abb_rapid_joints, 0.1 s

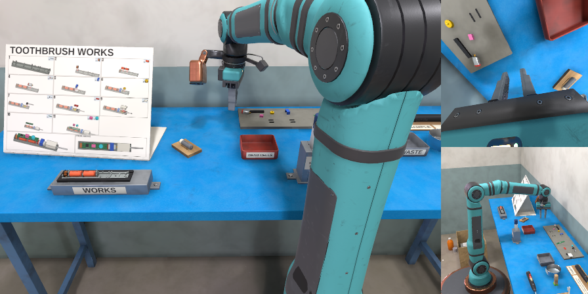R joints -14 -3 105 1 77 -65, 610 141 85, 0 2 -100, -98 19 0, 25. Camera -250 168 460, 85 1 -53, 1 -100 0
MoveAbsJ [-13.9,-2.6,105.3,1.0,76.8,-65.2], vmax, fine, tool0;
g_MoveTo 24.5;

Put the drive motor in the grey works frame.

MoveAbsJ [-10.2,2.3,100.7,0.1,76.7,-61.7], vmax, fine, tool0;
